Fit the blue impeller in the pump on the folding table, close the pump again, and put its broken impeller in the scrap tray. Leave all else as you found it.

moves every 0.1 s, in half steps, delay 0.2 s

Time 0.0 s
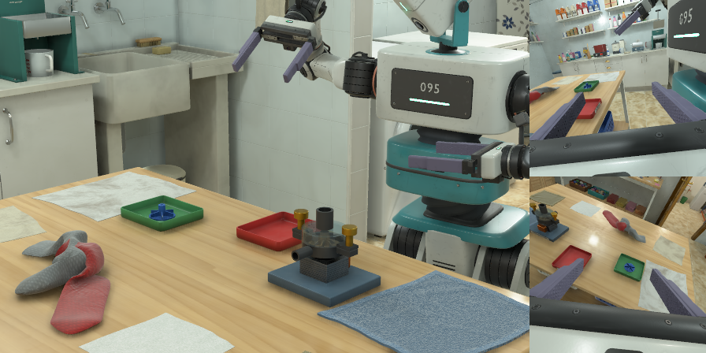C516 R495595763452554431415490551128e534605868 L581626698418507557557501582128e671676699

hold
R500496500 L500496500
R500482500e500482500 L500482500e500482500
R500466500e500464500 L500466500e501464502
R500454500e497454499 L500454500e499456498
R500448500e492452498 L500448500e498456489
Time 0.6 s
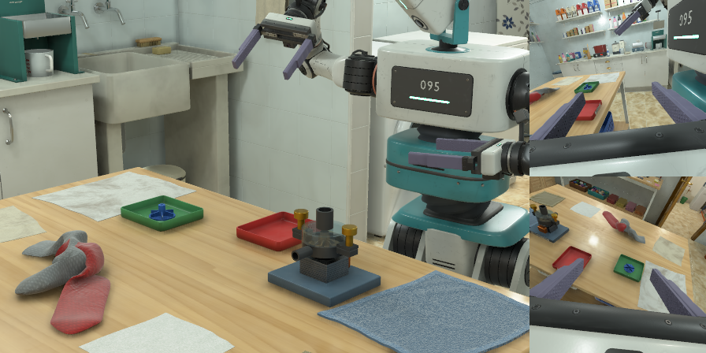C516 R495592763452554431415490551128e534604868 L581623698418506557557501582128e671674699

R500452500e496456498 L500452500e498458494
R500458500e500458500 L500458500e499458498
R500462500e503460501 L500462500e501460504
R500462500e503460501 L500462500e502460503
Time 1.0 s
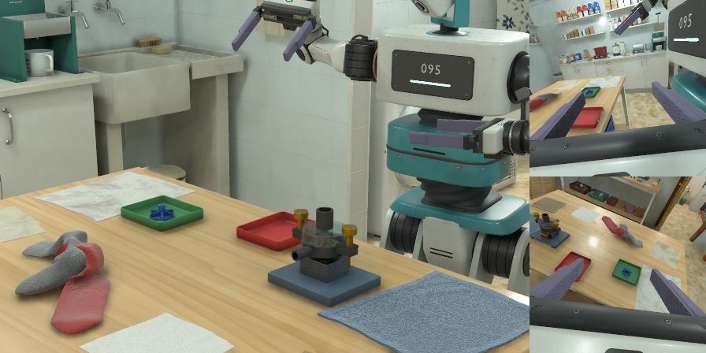C516 R495580763452554431415490551128e533591868 L581612698418507557557501582128e671662697

R500468500e507464503 L500468500e503462508
R500482500e509476503 L500482500e503472512
R500494500
hold
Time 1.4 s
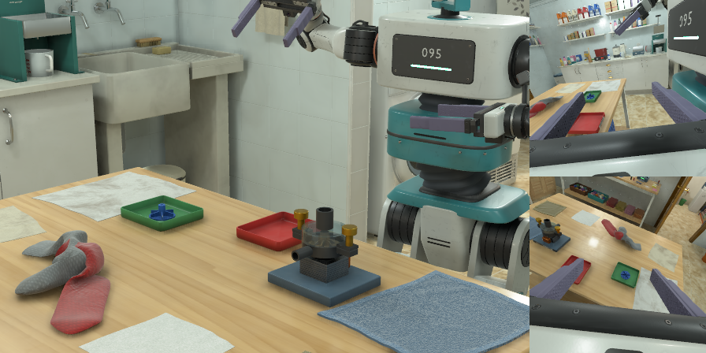C516 R495574763452554431415490551128e534585868 L581605698418507557557501582128e671656698

hold
hold
hold
B501500496
B504500485
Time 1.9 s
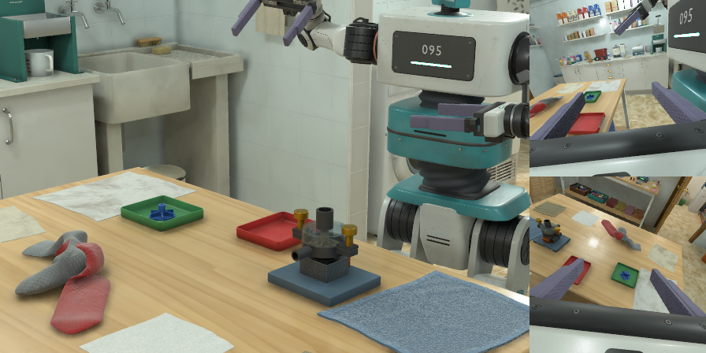C516 R495573763452554431415490551128e534584868 L581605698418506557557501582128e671654699

B508500470
R498500501 B513499456
B516499444
B518499435
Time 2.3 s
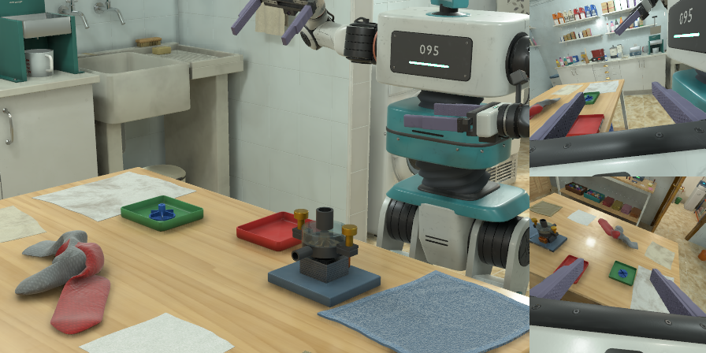C516 R494573767449554433417490555128e538584870 L577605699421506561561501579128e667654695

R501500502 L498500501 B519499430
R501500502 B520499428
B520499429
B519499433
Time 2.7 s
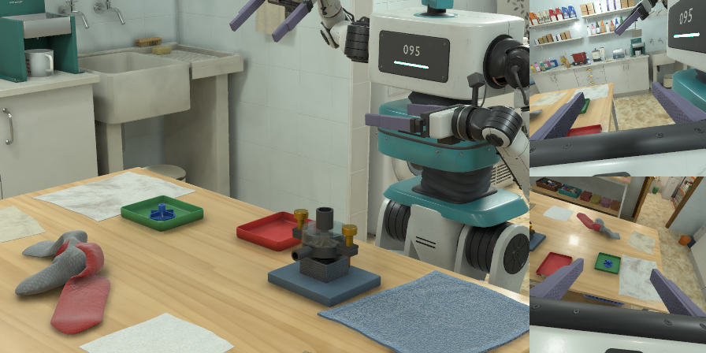C516 R491573787436554446431490572128e559584879 L557605702436507576577501564128e641654678

B516499441
B513499452
B510499464
L502498499 B506500478
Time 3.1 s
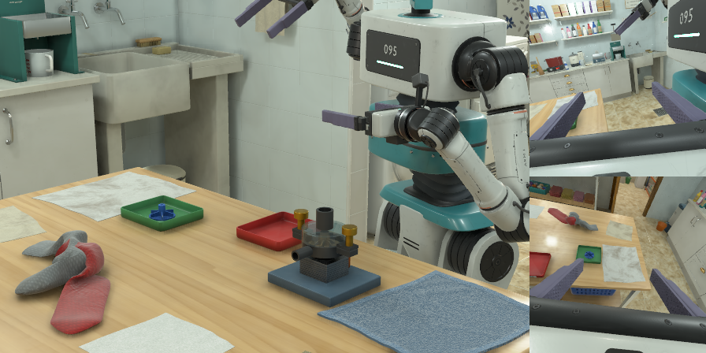C516 R492573803427554458444490583128e572584882 L541605708450506586587501550128e623654670

R499500498
R501500497
L502500499
hold
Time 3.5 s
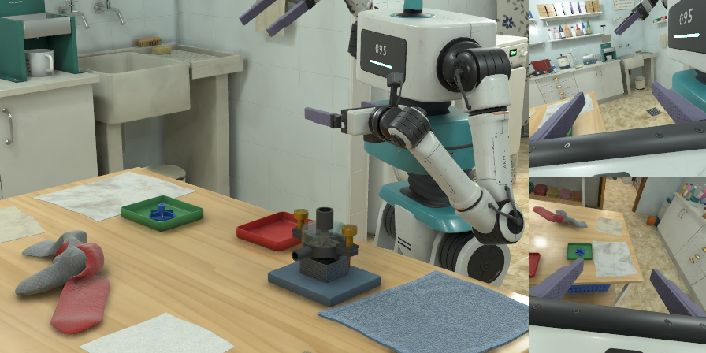C516 R493573810424554463451490586128e579584882 L535605712457507590590501543128e614654668

hold
hold
L496504491489510512493
L491510482476520525480
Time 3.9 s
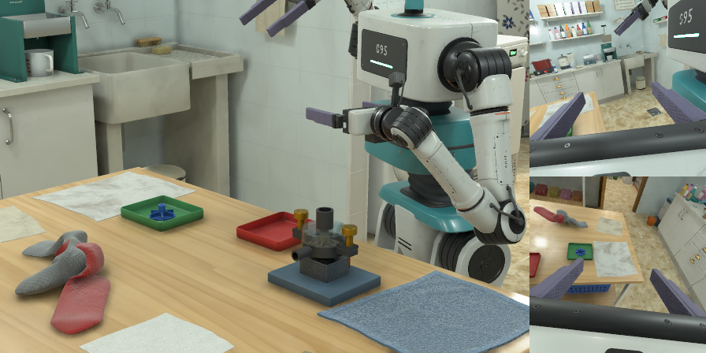C516 R493573810424554463451490586128e578584882 L536605711456507590590501544128e615654668

L486516471465530535500
L484520465455536541467e427456421
L483524459452540543500e441436402
L482528454451540542474e460418395
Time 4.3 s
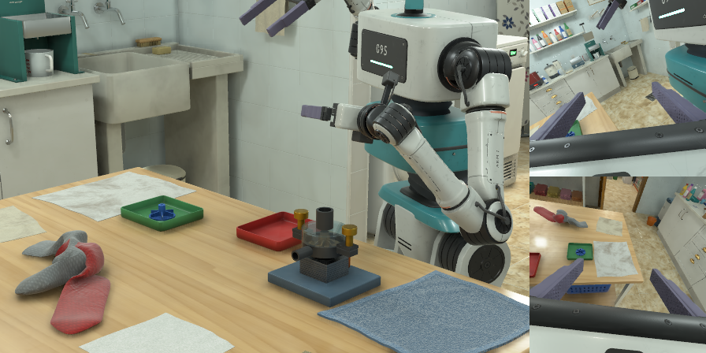C516 R493573810424554463451490586128e578584882 L533608707470517594593527525120e606651660

L480528448450538540500e469408401
L478528445449536538487e471404416
L476530442449536536500e472406432
L477530439449536531487e471408445
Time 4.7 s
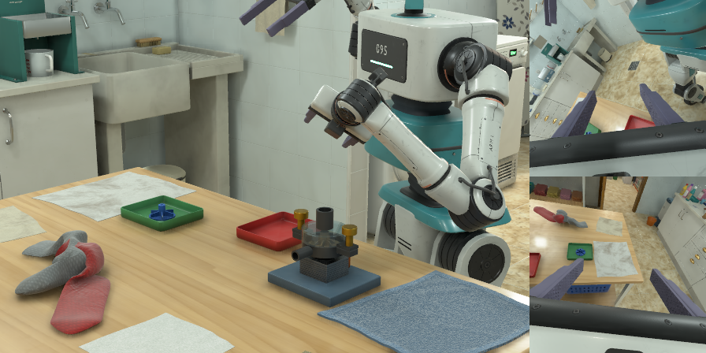C516 R493573810424554463451490586128e578584882 L529613696488546588581556482073e595635639

L475530433449534528500e476412456
L475528428450532526489e481416464
L476526423449532521500e484420472
L476522420450530518500e486424478
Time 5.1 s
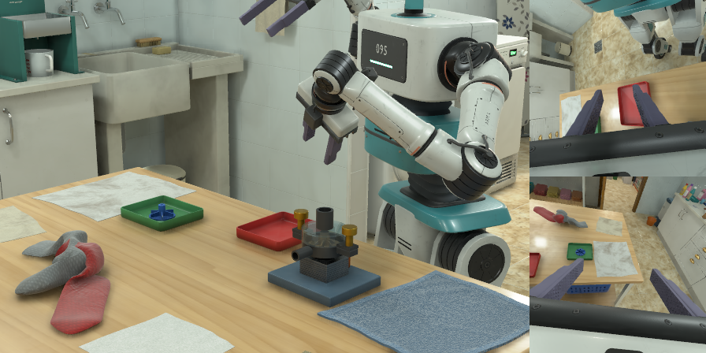C516 R493573810424554463451490586128e578584882 L524620683496574567556557441047e588615626

L475520418452526515500e487432484
L476518415454524511500e485438491
L478514412454522506500e487444494
L481510412457520504500e492450495
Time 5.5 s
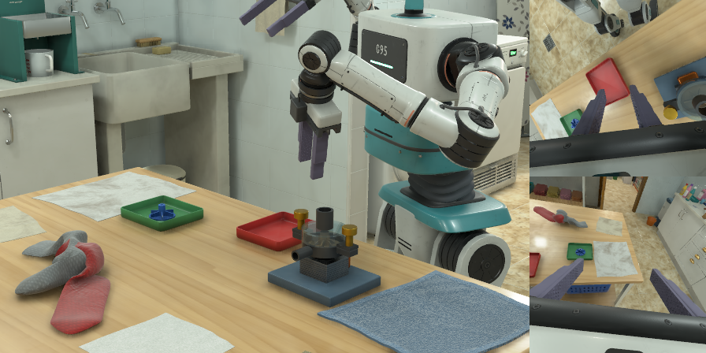C516 R493573810424554463451490586128e578584882 L518625665497593537534536413046e585598622

L483506420464516500500e493454497
L487504432470512498500e496454498
L492502451477508498500e497468499
L495500467486506500500e502484499
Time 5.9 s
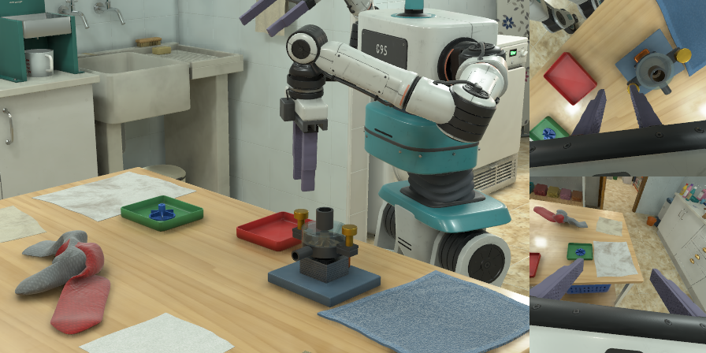C516 R493573810424554463451490586128e578584882 L514627647499600509521509403046e583587621

L498500482e502492499
hold
hold
hold
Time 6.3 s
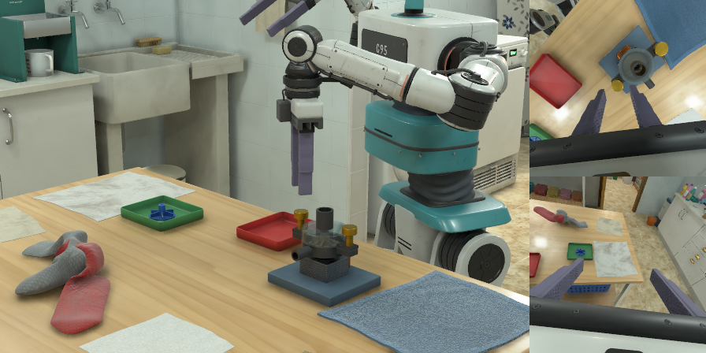C516 R493573810424554463451490586128e578584882 L513627640500600500517500401046e582582620

hold
L499522503500500500494e502500499
L499542503e505498497
L498548501
L500544500
L501538502
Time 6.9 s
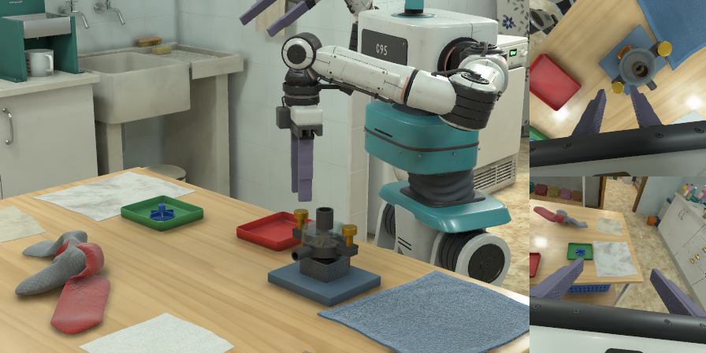C516 R493573810424554463451490586128e578584882 L513633641500600500517500401046e584583620

L500528500
L500516500
hold
hold
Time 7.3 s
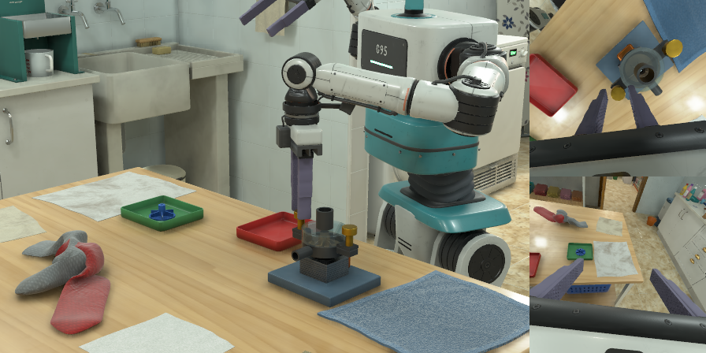C516 R493573810424554463451490586128e578584882 L513640641500600500517500401040e585585620

L500498500500500500479
hold
hold
hold
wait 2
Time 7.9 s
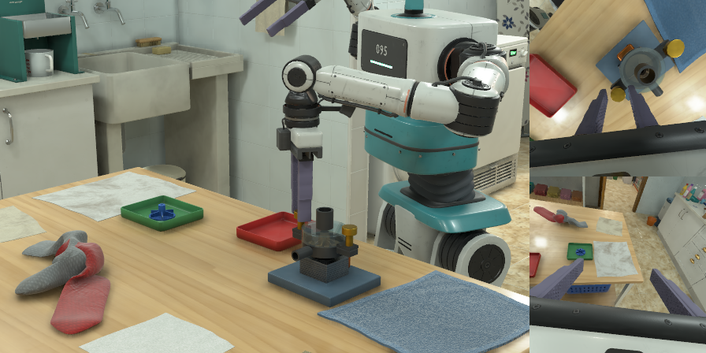C516 R493573810424554463451490586128e578584882 L513640641500600500517500401040e585585620

hold
hold
L498500501500464500490
L498500501500424500500
L500500500500400500500
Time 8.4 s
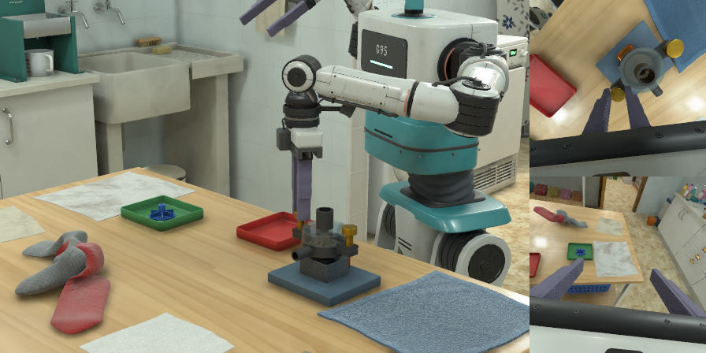C516 R493573810424554463451490586128e578584882 L513640641500600500527500404026e585585620

L500500500500388500500
L500500500500382500500
L500500500500380500500
L500500500500380500500e502492499
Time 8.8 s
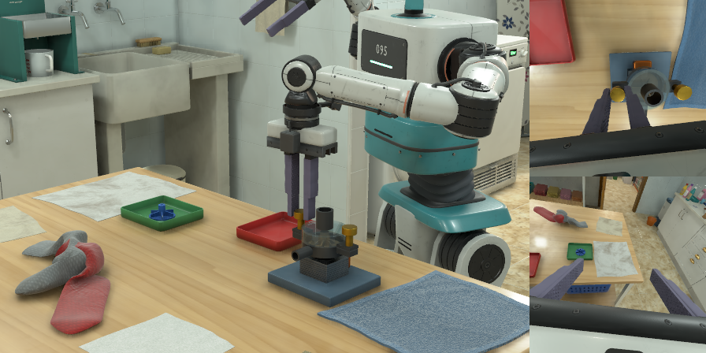C516 R493573810424554463451490586128e578584882 L513640641500600500583500444026e584586620

L500500500500382500500
L500500500500382500500
L500500500500380500500
L500500500500380500500
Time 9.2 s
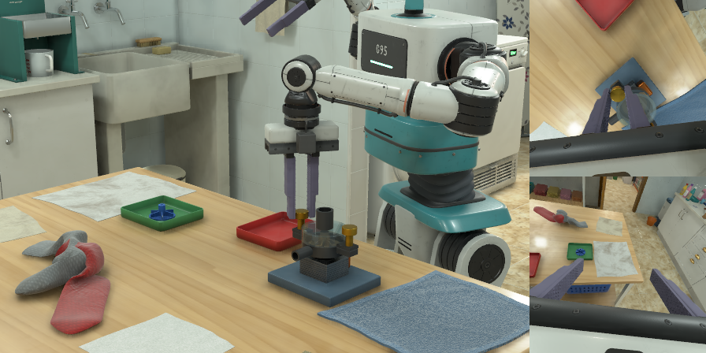C516 R493573810424554463451490586128e578584882 L513640641500600500596500529026e584585620

L500500500500382500500
L500500500500382500500
L500500500500380500500
L500500500500380500500
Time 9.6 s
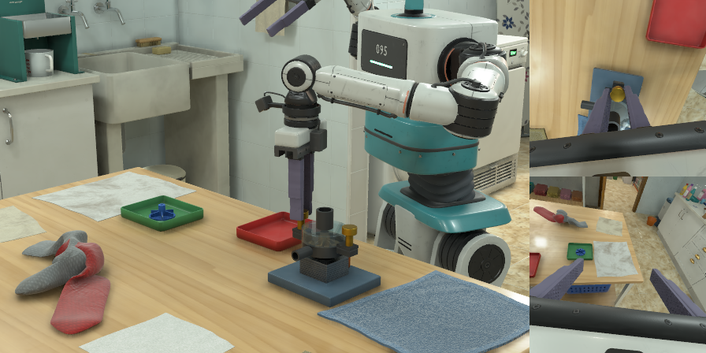C516 R493573810424554463451490586128e578584882 L513640641500600500538500593026e584586620

L500500500500380500500
L501500502500382500500
L501500502500382500500e500498500
L501500502500380500500
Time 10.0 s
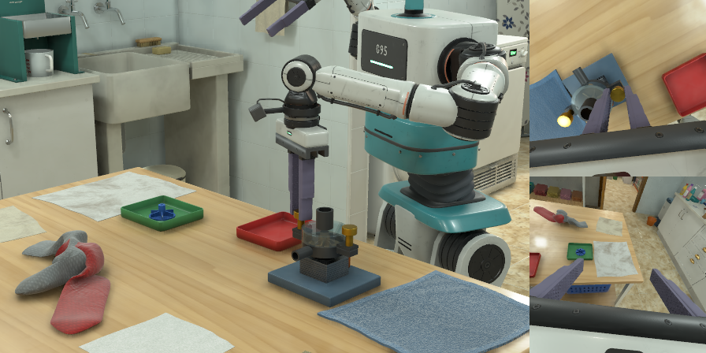C516 R493573810424554463451490586128e578584882 L513640641500600500451500587026e584587620

L501500502500380500500
L501500502500382500500
L501500502500384500500
L499500503500394500500e500498500
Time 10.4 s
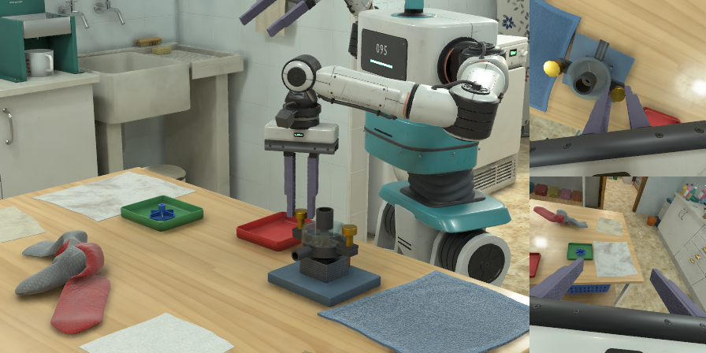C516 R493573810424554463451490586128e578584882 L513640641500600500401500516026e584587620

L499500503500412500500
L498500501500448500500
L498500501500482500500
hold
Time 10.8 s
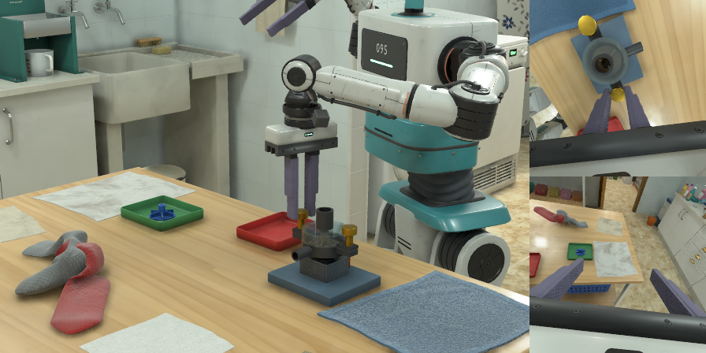C516 R493573810424554463451490586128e579584882 L513640641500600500416500446026e584587620

hold
L498500501500500500510
hold
hold
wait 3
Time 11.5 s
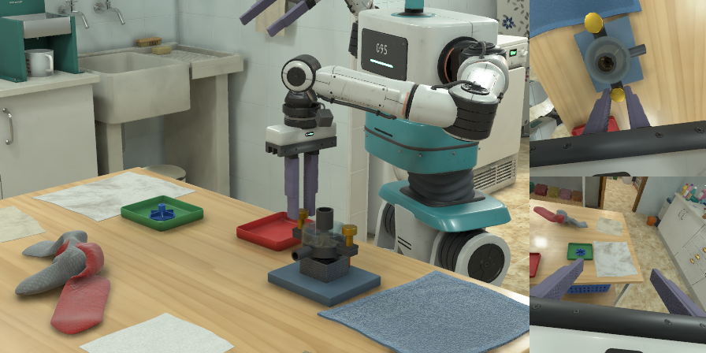C516 R493573810424554463451490586128e579584882 L513640641500600500417500445026e584587620

L502500499500520500500
L502500499500554500500
L500500500500586500500
L500500500500606500500
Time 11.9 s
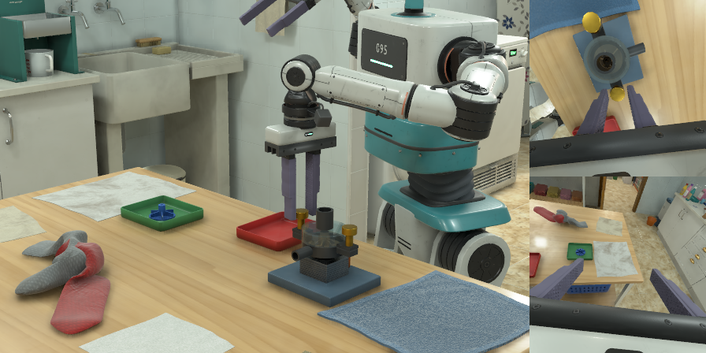C516 R493573810424554463451490586128e579584882 L513640641500600500414500450036e584587620

L500500500500616500500
L500500500500618500500
L500500500500618500500
L500500500500620500500
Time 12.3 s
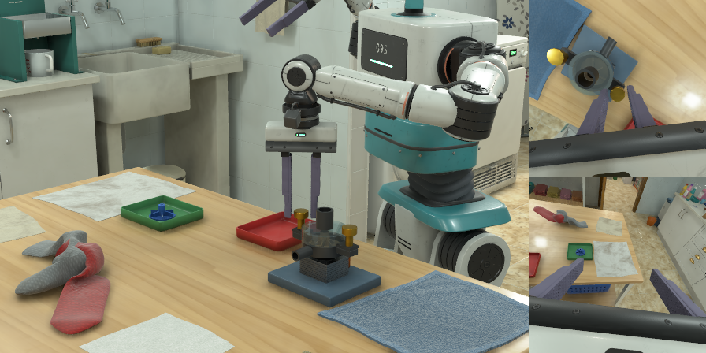C516 R493573810424554463451490586128e579584882 L513640641500600500402500521036e584587620

L500500500500620500500e503490498
L500500500500618500500
L500500500500618500500
L500500500500620500500
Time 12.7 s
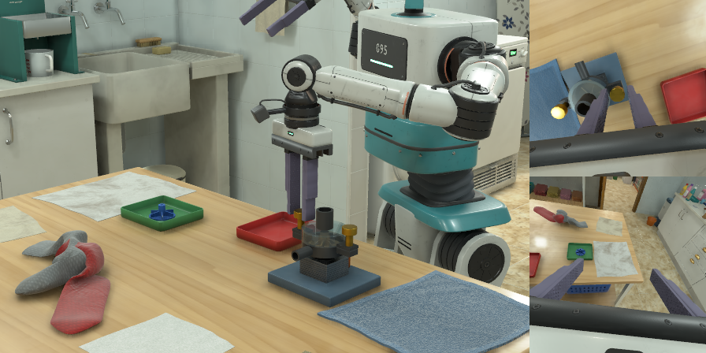C516 R493573810424554463451490586128e578584882 L513640641500600500466500594036e584586620

L500500500500620500500
L500500500500618500500
L500500500500618500500
L500500500500618500500
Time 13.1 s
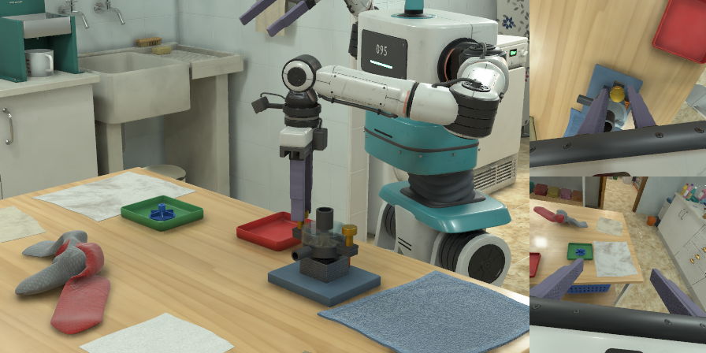C516 R493573810424554463451490586128e578584882 L513640641500600500542500591036e584586620

L500500500499620498500
L500500500499620498500
L500500500502618499500
L500502500502618499500e502490499
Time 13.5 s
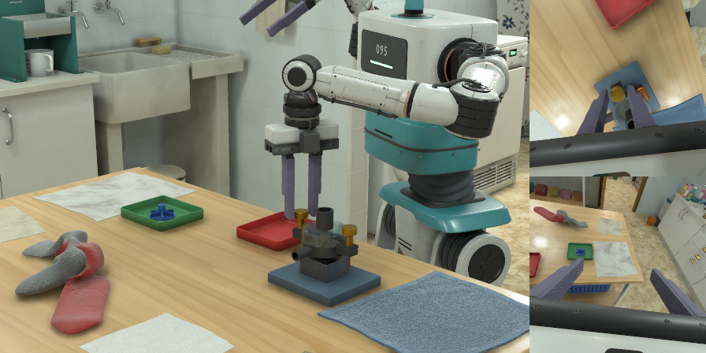C516 R493573810424554463451490586128e578584882 L513640641500600500597500524036e584586620

L500502500500620500500
L500500500500620500500
L500500500500612500500
L500500500500598500500
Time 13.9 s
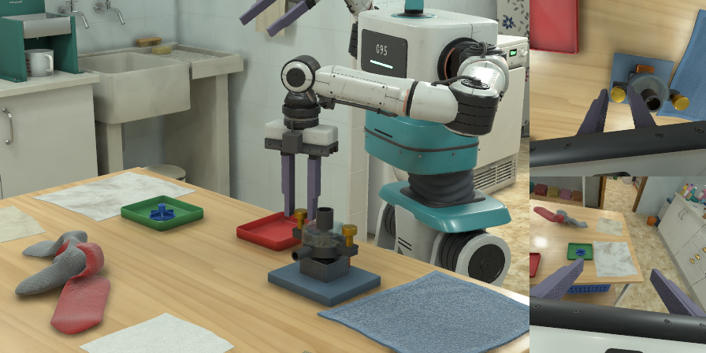C516 R493573810424554463451490586128e578584882 L513640641500600500572500431036e584585620

L500500500500570500484
L500500500500534500500
hold
hold
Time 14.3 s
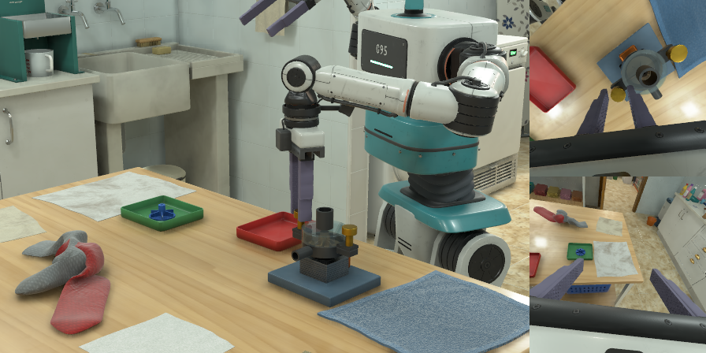C516 R493573810424554463451490586128e578584882 L513640641500600500521500402036e584585620

hold
hold
L500500500500480500492
L500500500500446500500
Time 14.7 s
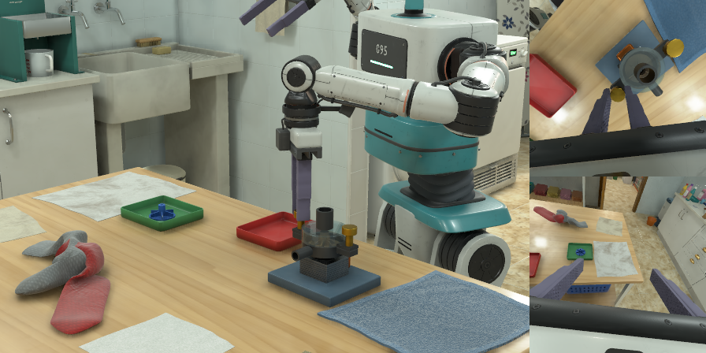C516 R493573810424554463451490586128e578584882 L513640641500600500517500401026e584585620

L500500500500414500500
L500500500500394500500
L501500502500384500500
L501500502500380500500
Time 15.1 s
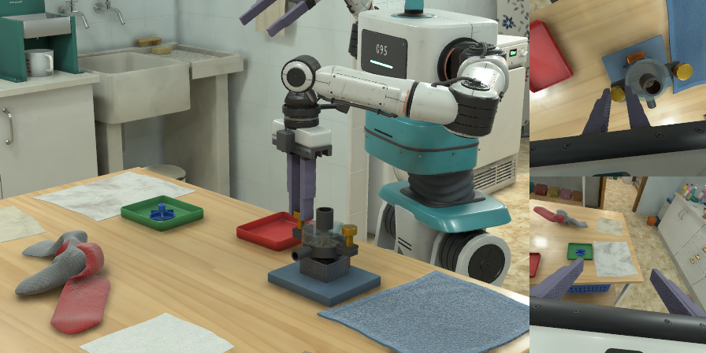C516 R493573810424554463451490586128e578584882 L513640641500600500568500427026e584585620

L501500502500380500500
L500500500500382500500e502492499
L500500500500382500500
L500500500500380500500
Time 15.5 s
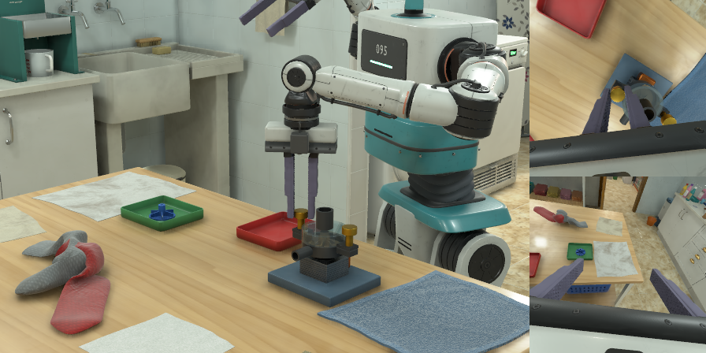C516 R493573810424554463451490586128e578584882 L513640641500600500600500496026e584586620

L500500500500380500500
L498500501500382500500
L498500501500382500500
L498500501500380500500
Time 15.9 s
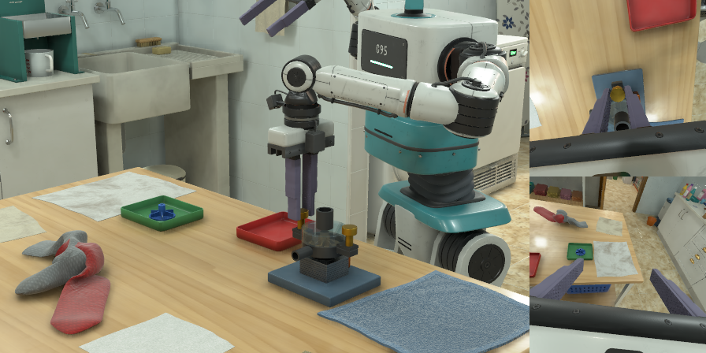C516 R493573810424554463451490586128e578584882 L513640641500600500557500582026e584586620

L500500500500380500500
L500500500500380500500
L500500500500382500500
L500500500500382500500
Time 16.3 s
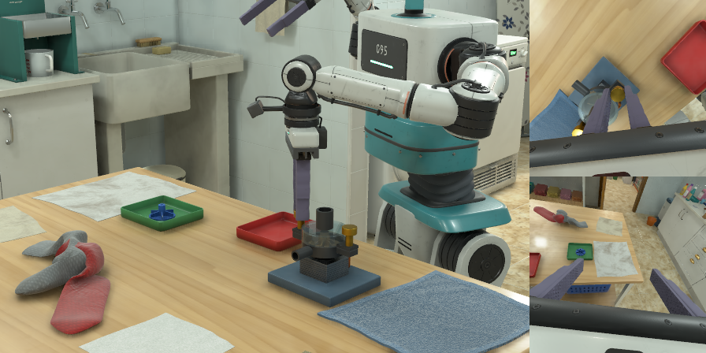C516 R493573810424554463451490586128e578584882 L513640641500600500482500598026e584586620

L500500500500380500500e500498500
L500500500500380500500
L500500500500380500500
L500500500500382500500
